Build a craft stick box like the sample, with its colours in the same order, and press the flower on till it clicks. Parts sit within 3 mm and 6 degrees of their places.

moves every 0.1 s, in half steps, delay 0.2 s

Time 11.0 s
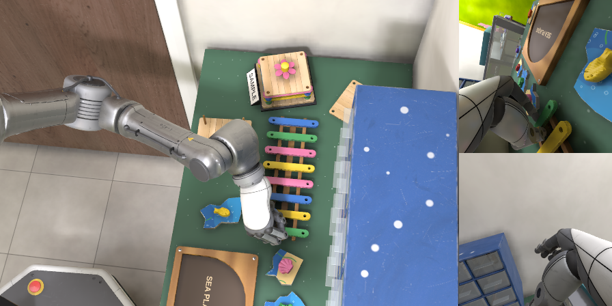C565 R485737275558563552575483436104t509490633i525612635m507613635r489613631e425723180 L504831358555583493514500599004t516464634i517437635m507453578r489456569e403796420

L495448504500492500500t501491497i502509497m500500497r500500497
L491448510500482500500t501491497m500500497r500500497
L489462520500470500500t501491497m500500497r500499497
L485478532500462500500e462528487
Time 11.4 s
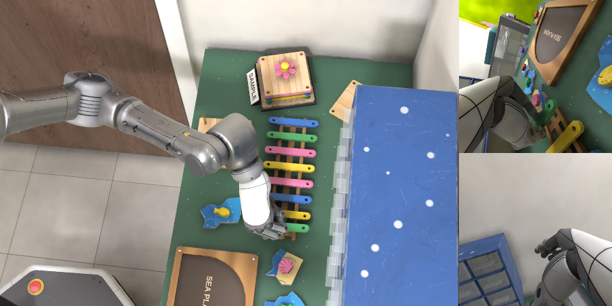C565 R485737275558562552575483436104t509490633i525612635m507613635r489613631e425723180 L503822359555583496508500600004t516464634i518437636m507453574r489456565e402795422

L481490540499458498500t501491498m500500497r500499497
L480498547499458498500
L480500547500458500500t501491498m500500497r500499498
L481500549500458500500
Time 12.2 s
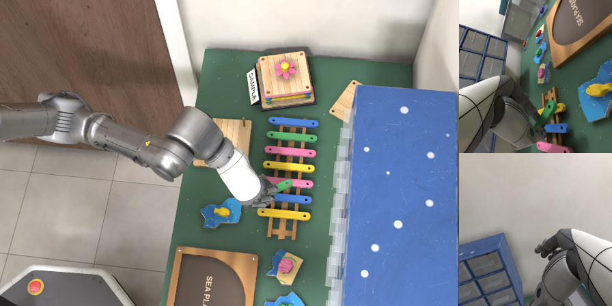C565 R485737275558562552575483436104t509490633i525612635m507613635r489613631e425723180 L496820378549583526452501588004t516464634i518437635m507452569r489454561e385806414

L482500546502458499500
L483500548502458499500
L483498548502458499500
L483498548500458500500
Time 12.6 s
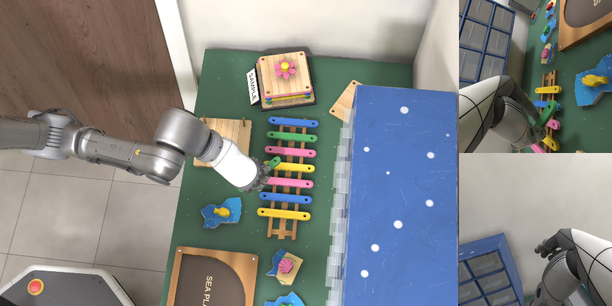C565 R485737275558563552575483436104t509490633i525612635m507613635r489613631e425723180 L492820389540583539429501571004t516464634i518437635m507451568r489454561e379810406

L483500548501458502500
L483500548503460501500
L483498550503458501500
L483500548502458499500
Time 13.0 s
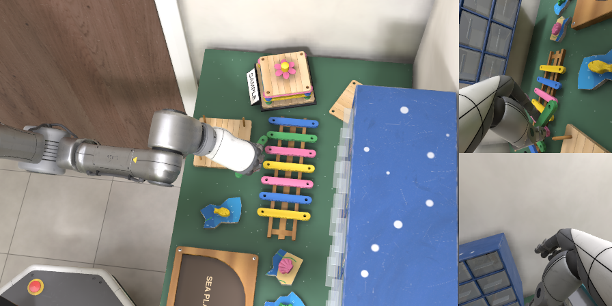C565 R485737275558562552575483436104t509490633i525612635m507613635r489613631e425723180 L489820399527584548412501548004t516464634i518437635m507451568r489454561e377813399

L486500545502458499500
L488500535503462501500
L494498524501468502500
L496498512500478500500
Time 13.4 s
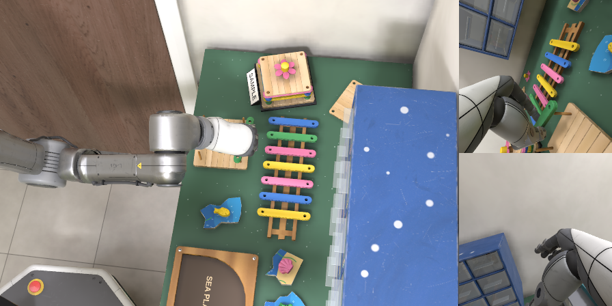C565 R485737275558562552575483436104t509490633i525612635m507613635r489613631e425723180 L485820408512584554402501520004t516464634i518437635m507451568r489454561e379815392

L498498505
hold
hold
hold
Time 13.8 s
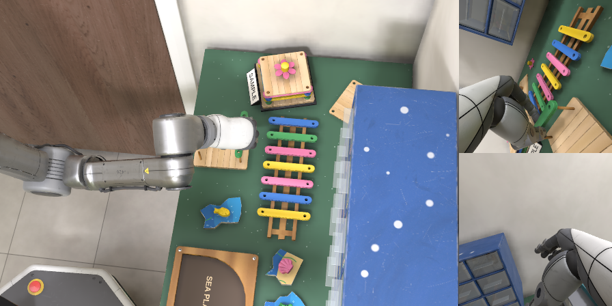C565 R485737275558562552575483436104t509490633i525612635m507613635r489613631e425723180 L484820410506584555401501511004t516464634i518437635m507451568r489454561e380816390

L500502500504496500500t502490498i500508498m500500499r500499500
L499506498506492500500
L499508498
L498510501502496499500
L496514501
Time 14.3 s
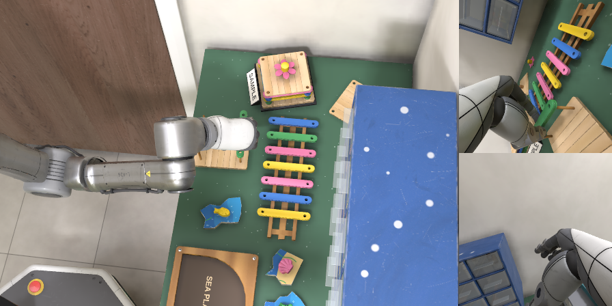C565 R485737275558563552575483436104t509490633i525612635m507613635r489613631e425723180 L485821410504582557400500507004t516463635i517436636m507451568r489453561e381816388

L496520501500500500500e493500509
L498522501e492498512
L498524501e492498507
L498526501e490498508
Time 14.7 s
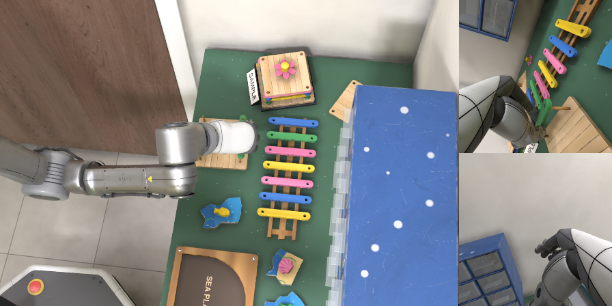C565 R485738274558562552575483436104t509490633i525612635m507613635r489613631e425723180 L484824410504582557400500507004t516463635i517436636m507451568r489453561e379816389

L498526501e491498514
L498520501t499499499m500500501e494498511
L498514501t499501500i500501500m500500503r500501502
Lt499501500m500501504r500502503
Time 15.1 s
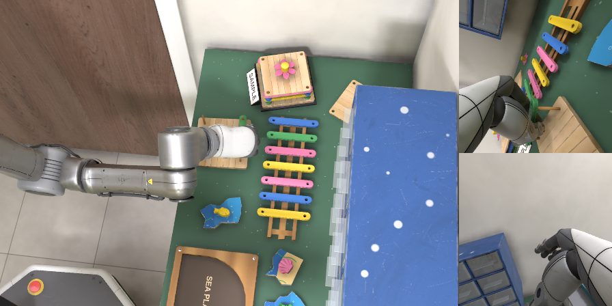C565 R485738274558563552575483436104t509490633i525612635m507613635r489613631e425723180 L484829410504582557400500507000t518456633i518443634m507452567r489453561e377816391

Lt499503501i499497501m500501512r500503510
Lt500500501i500500501
Lt500499501i500501501r500501507
Lt500501501i500500501m499500503
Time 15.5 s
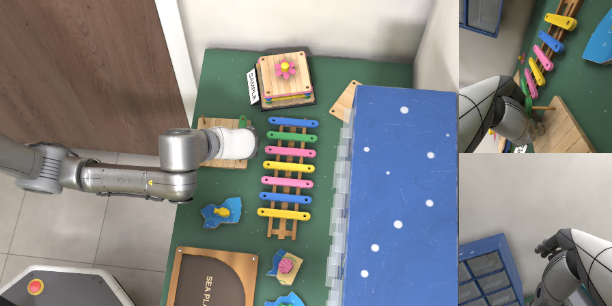C565 R485737274558562552575483436104t509490633i525612635m507613635r489613631e425723180 L484831410504582557400500507000t517459633i518442635m507453575r489456567e376816391

Lt499506500i499493500m499500503
L498504501t498510500i498487499
Lt499509500
Li499493500m500499503
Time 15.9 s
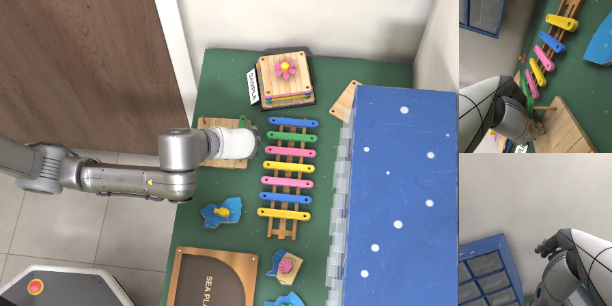C565 R485737274558562552575483436104t509490633i525612635m507613635r489613631e425723180 L484830410504582557400501507000t517462634i517439636m506453578r489457572e376816391

hold
Lm500500503
L499496503494498500500m500500503
L500488504486496501500
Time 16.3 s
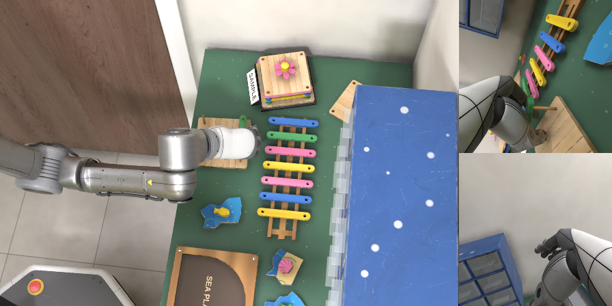C565 R485737274558562552575483436104t509490633i525612635m507613635r489613631e425723180 L484830410504582557400501507012t515469634i516430635m506453579r489457572e376816391

L500478506479494502500
L500470506477494501500m500500499
L500472504477494501500
L500476504481496501500
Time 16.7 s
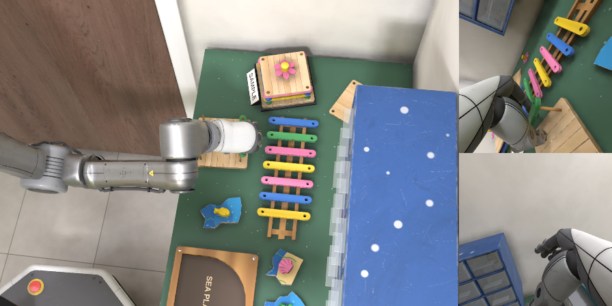C565 R485738275558563552575483436104t509490633i525612635m507613635r489613631e425723180 L485827411502589546400500503012t515469634i516429635m507453582r489457572e380815391

L500484504487498501500m500500499
L499492503
hold
hold
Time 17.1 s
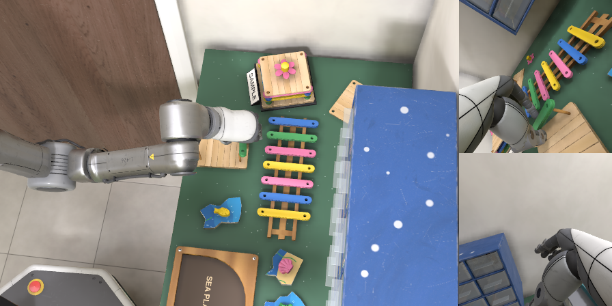C565 R485737275558562552575483436104t509490633i525612635m507613635r489613631e425723180 L485824411501593537400500501012t515469634i516430635m507453580r489457572e383815392

Lt500499500i500501500
Lt501496500i501504500
Lt501495500i501505500
Lt501495500i500505500
Lt501495500i500505500
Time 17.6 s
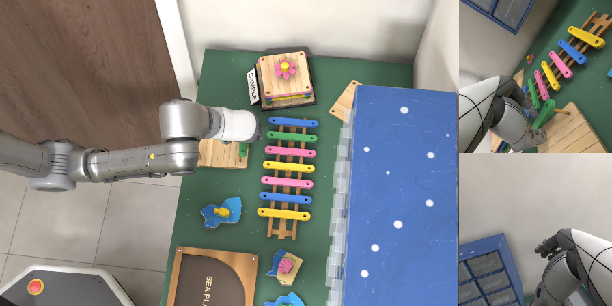C565 R485737275558562552575483436104t509490633i525612635m507613635r489613631e425723180 L485824411501593537400500501007t516466634i517433635m507453580r489457572e382815392

Lt500500499i500501500
Lt500496498i500505498m500500499r500500499
Lt500491497i501509497m500500496r500500497
Lt500491498
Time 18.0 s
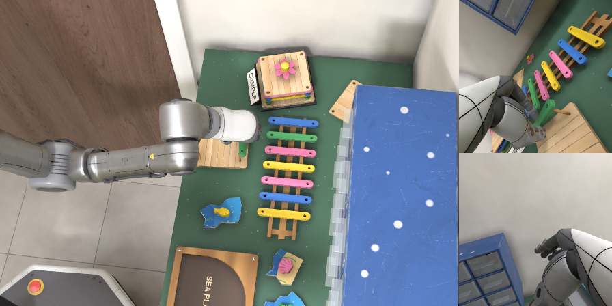C565 R485737275558562552575483436104t509490633i525612635m507613635r489613631e425723180 L485824411501593537400500501005t516465634i517435636m507453580r489457571e382815392

L497494499506502500500t500491498i501507498m500500496r500500497
L495488498515506500500t500492498m500500497r500500497
L494484496522508500500t500492498m500500497r500500497
L493484494522510500500t500492498m500500497r500500497
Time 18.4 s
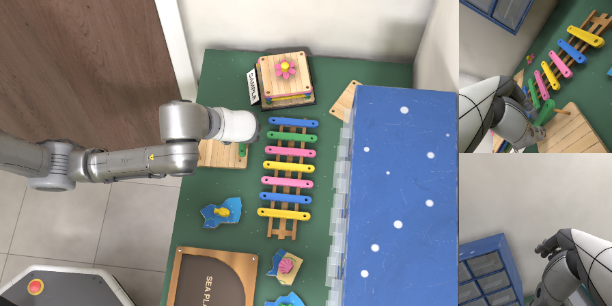C565 R485737275558563552575483436104t509490633i525612635m507613635r489613631e425723180 L484823411501591542400500503003t516464634i517436635m507453575r489456568e382815392

L495486493519510499500
L494490496516508498500t500492498m500500497r500499497
L496492500510504498500t500492498m500500497r500499497
L497496499504502500500t500492498m500500497r500499497
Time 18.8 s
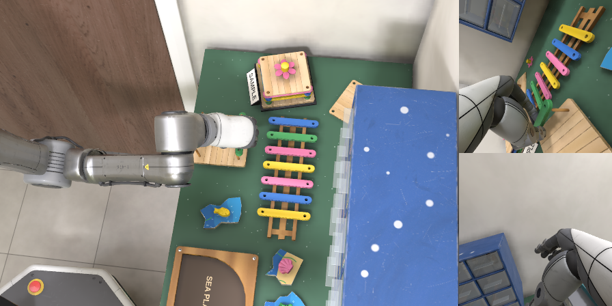C565 R485737275558562552575483436104t509490633i525612635m507613635r489613631e425723180 L484821410505584554400500509004t516464634i517436635m507453572r489456564e380815394

Lt500492498m500500497r500499498
Lt500492498m500499498
Lt500492498m500499498r500498499
L499500503498500501500t501489496i502510496
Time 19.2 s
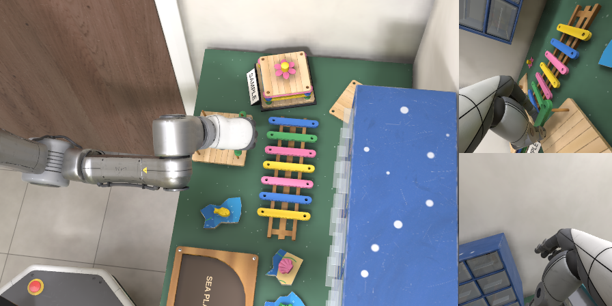C565 R485737275558562552575483436104t509490633i525612635m507613635r489613631e425723180 L484820410505583555401499510004t516464634i517436635m507452569r489455561e380814394

L502504506491500506500t501486495i502512495
L505508507485500510500t501485495i502513496
L507510506481500512500t501485495
L506510509481498512500t500486496
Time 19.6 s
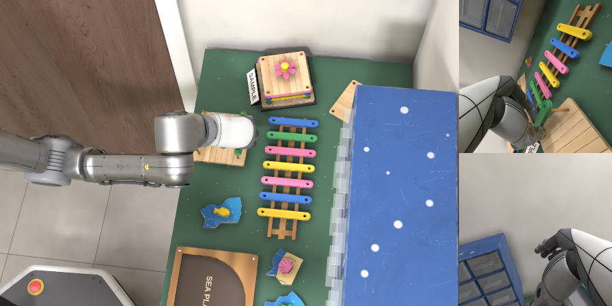C565 R485737275558562552575483436104t509490633i525612635m507613635r489613631e425723180 L484822411502586551401496511003t516463634i517436635m507451567r489453560e382814395

L505508507483498511500t500486496
L504506505487500510500t500486495i502514495
L501502502491500506500t500486495
L500500500t500486495
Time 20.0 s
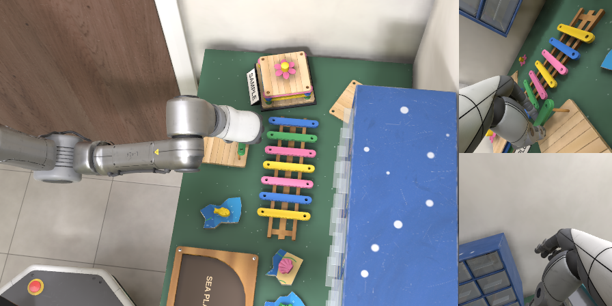C565 R485737275558563552575483436104t509490633i525612635m507613635r489613631e425723180 L485824412495591540401490511003t516463634i517436635m507452567r489453560e387813396

L500500500498494501500t500486496
L503500501500490500500t500486496
L504498500500488500500t500485496
L504498499500488500500t500485495i502513496
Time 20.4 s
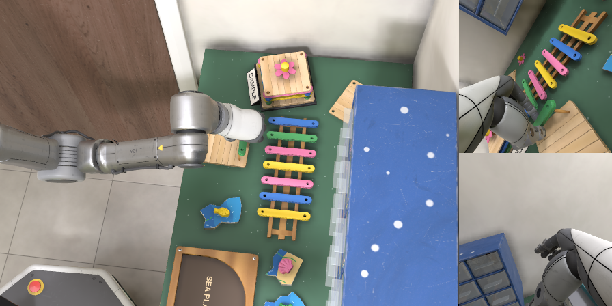C565 R485737275558562552575483436104t509490633i525612635m507613635r489613631e425723180 L486824412492592538401489507004t516463634i517436635m507452567r489453560e388813395

Lt500485495
Lt500485495
Lt500486495
Lt500486495
